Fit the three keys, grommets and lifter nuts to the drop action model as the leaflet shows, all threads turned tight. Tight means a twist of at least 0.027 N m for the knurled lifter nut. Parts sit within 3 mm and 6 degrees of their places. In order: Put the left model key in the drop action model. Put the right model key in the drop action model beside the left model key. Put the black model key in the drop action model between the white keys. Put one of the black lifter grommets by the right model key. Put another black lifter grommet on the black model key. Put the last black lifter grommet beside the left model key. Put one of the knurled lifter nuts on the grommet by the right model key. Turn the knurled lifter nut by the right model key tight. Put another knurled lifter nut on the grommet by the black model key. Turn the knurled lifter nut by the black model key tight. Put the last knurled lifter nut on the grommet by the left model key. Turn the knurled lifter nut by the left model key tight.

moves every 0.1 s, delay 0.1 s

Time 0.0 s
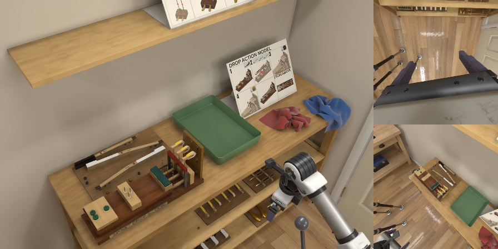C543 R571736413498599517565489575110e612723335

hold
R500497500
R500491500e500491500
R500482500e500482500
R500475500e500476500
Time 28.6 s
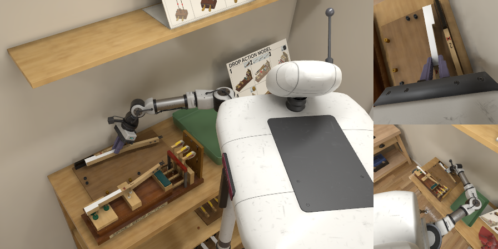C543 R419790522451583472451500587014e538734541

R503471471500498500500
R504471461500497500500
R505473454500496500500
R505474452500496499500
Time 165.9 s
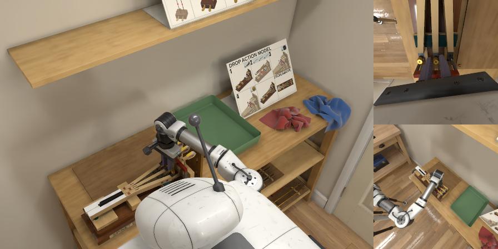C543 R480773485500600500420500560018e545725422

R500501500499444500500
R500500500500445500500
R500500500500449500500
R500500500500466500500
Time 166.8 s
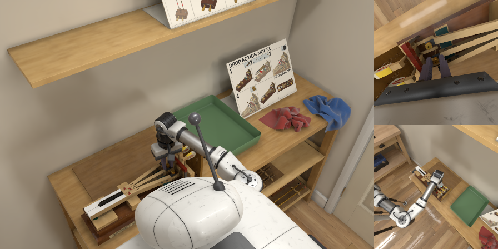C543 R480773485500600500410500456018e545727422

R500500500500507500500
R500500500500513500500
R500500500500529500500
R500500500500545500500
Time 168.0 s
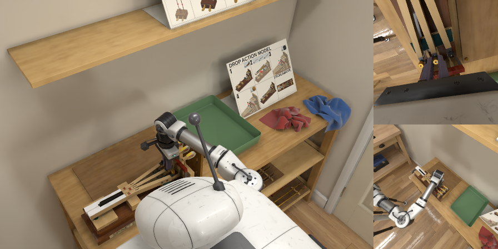C543 R480773485500600500458500591012e545725422

R501500500500555500500
R501500500500555500500
R500500499500555500500
R500500499500556499500
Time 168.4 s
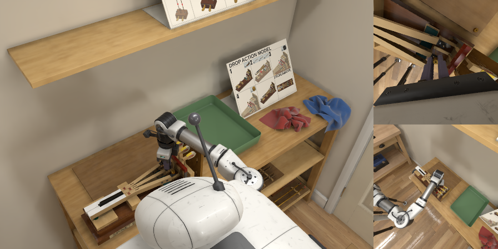C543 R480773485500600500534500594012e545723422

R500500499500556499500
R501500499500555500500
R501500499500555500500
R500500499499555500500e499497500
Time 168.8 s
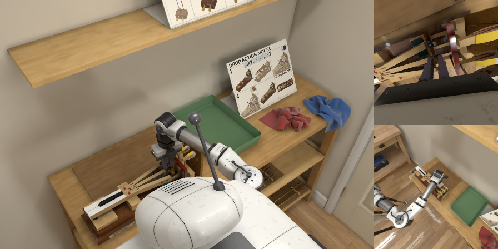C543 R480773485500600501591500541012e545720422

R500500499499555500500
R500500499500555499500
R500500499500556499500
R500500499500556500500
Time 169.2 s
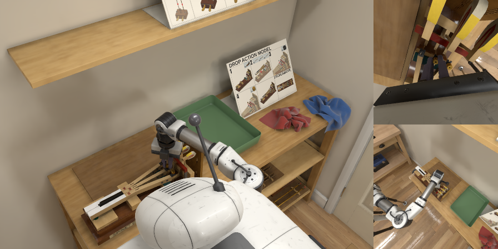C543 R480773485500600500597501474012e545718421

R500500499500555500500
R500500499499555500500
R500500499499555500500e499495500
R500500499500555500500
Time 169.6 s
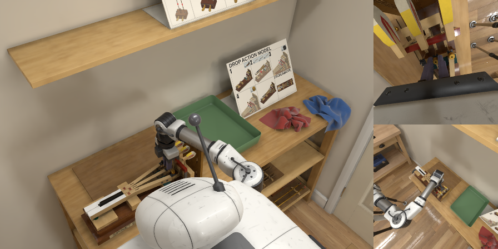C543 R480773485500600501541500409012e545715421

R500501499500555500500
R500501499500552500500
R500501499499534500500
hold
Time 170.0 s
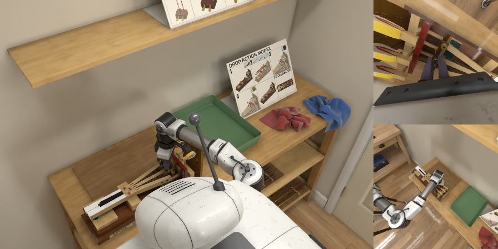C543 R480773485500600501466501406012e544712420

hold
R500500499500500500500
hold
hold
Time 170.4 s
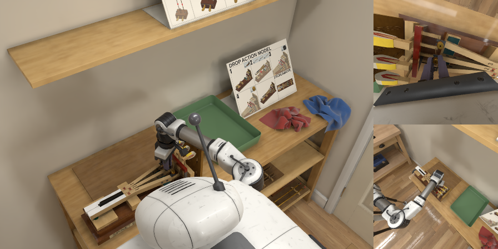C543 R480773485500600501454500411012e544711420

R500500499499498500515
R500500499499496500506
R500500499500493500500
R500500499500486500500
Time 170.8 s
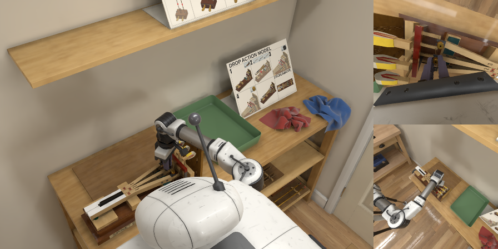C543 R480773485500600500455500411012e544711420

R500500500500470500500
R500500501500454500500
R500500501500445500500
R500500500500444500500e501512502
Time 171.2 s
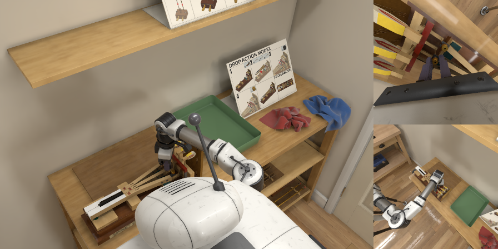C543 R480773484500600500494500400018e545713421

R500500500500444500500
R500501500500444500500
R500500501500443500500
R500500500500443500500
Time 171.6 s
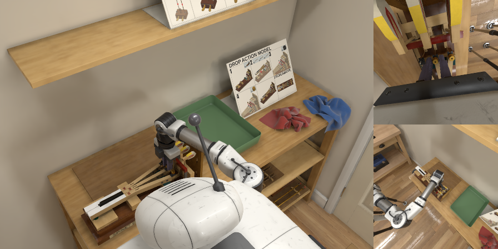C543 R480773485500600500567500426018e545717421

R500500500500444500500
R500500500500444500500
R500500500500444500500
R500500500500443501500
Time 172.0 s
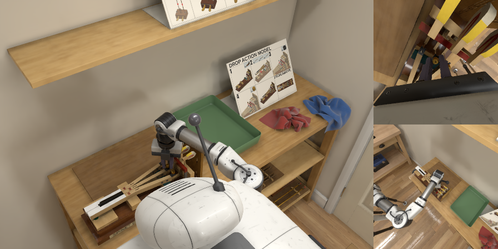C543 R480773485500600500600500497018e545719422

R500500500500443501500e501510501
R500500500500444500500
R500500500500444500500
R500500500500444500500
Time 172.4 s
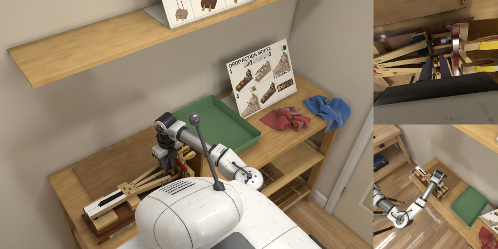C543 R480773485500600500571500570018e545722422

R500500500500444500500
R500500500500443500500
R499500500500443500500
R500500500500444500500
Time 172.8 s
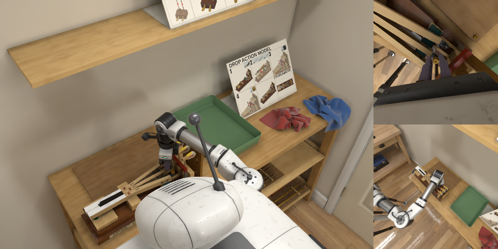C543 R480773485500600500499500600018e545723422

R500500500500444500500e500508501
R500500500500444500500
R500500500500443500500
R500500500500443500500
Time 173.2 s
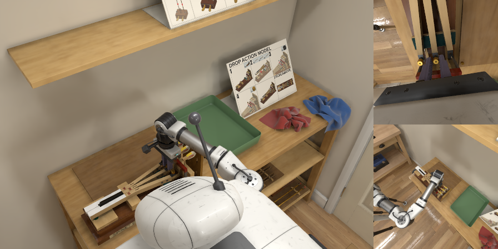C543 R480773485500600501427499569018e545726422

R500500500499444500500
R500500500500444500500
R500500500500444500500
R500500500500447500500
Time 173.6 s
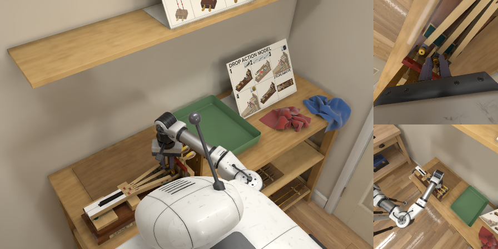C543 R480773485500600500400500495018e545726422

R500500500500466500500
R500500500500486500500
hold
hold
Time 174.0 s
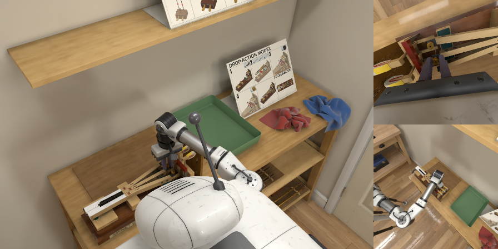C543 R480773485500600500415500448018e545727422

R500500500500502500490
R500500500500503500500
R500500500500507500500
R500500500500513500500
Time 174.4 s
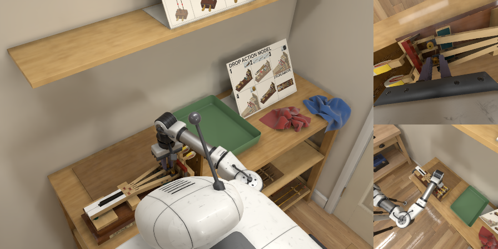C543 R480773485500600500414500448018e545727422

R500500500500529500500e500502500
R500500500500544499500
R500500500500553499500
R500500500500554500500
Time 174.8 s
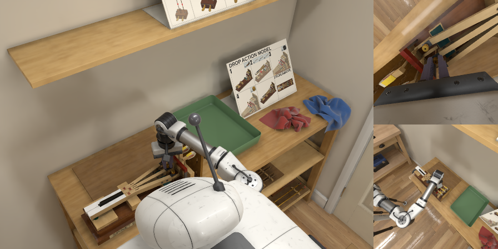C543 R480773484500600500401500484013e545727422

R500500500500555500500
R500500500500555500500
R500500500500555500500
R500500500501554500500
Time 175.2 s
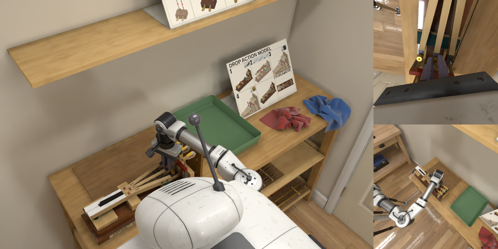C543 R480773485500600500419500558012e545725422

R500500500500554500500
R501500500500554500500e500500500
R501500500500555499500
R501500500500555499500
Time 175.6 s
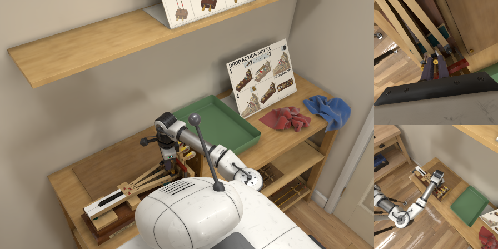C543 R480773485500600500483500598012e545724422

R500500500500555500500
R500500499500554500500
R501501499500554500500
R501501499500555500500
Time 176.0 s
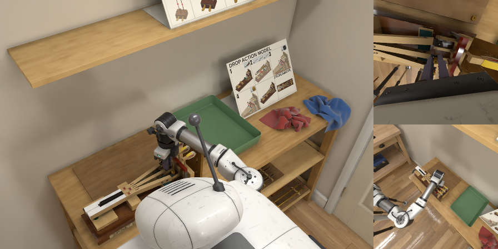C543 R480773485500600500557500582012e545722422

R501501499500555499500
R500501499499554499500
R500501499499554500500
R500501499500555500500e500498500
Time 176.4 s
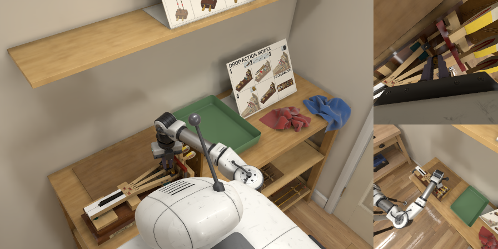C543 R480773485500600501598500519012e545720422

R500501499500555499500
R500501499499554500500
R500501499500554500500
R500501499500554500500
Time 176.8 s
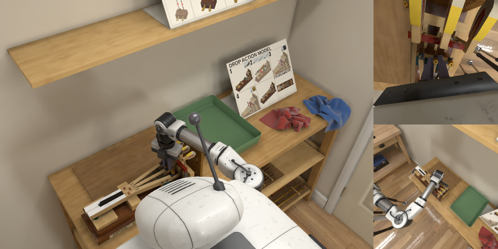C543 R480773485500600501583500444012e545718421

R500501499499550500500
R500501499499544500500
R500501499500537500500
R500501499500530500500
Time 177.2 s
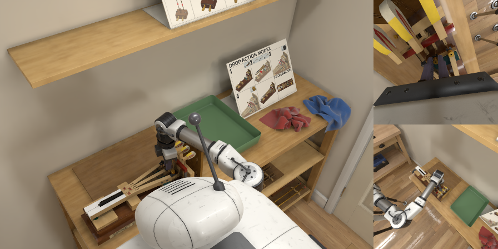C543 R480773485500600500527501404012e545715421

R500501499499523500500
R500501499499517500500
hold
R500501499500503500500
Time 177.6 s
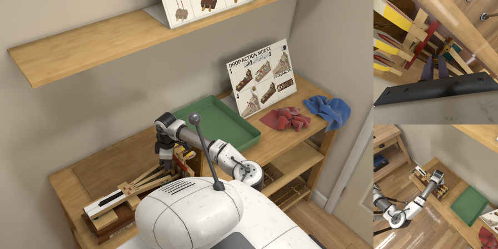C543 R480773485500600501492501400013e545713421

hold
hold
R500500500500500500500
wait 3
R500500500500500500514
R500500500500500500509
hold
hold
